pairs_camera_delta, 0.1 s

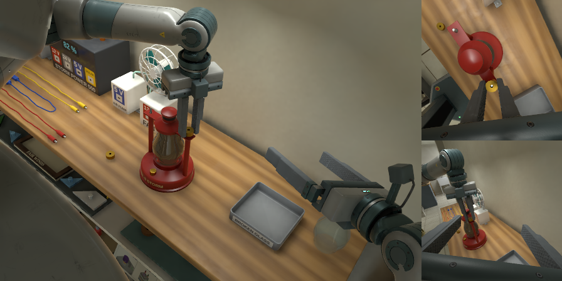R 171 33 706, -42 -45 79, 86 8 50, 128. L -53 -29 908, -10 74 67, 88 -25 41, 23. Camera 793, 11 -74 -67

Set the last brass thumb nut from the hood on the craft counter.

R: position x=+0 y=+0 z=+1 | L: position x=+0 y=-2 z=-1 rotation rx=-0.1 ry=+0.0 rz=+0.2 grip=-23
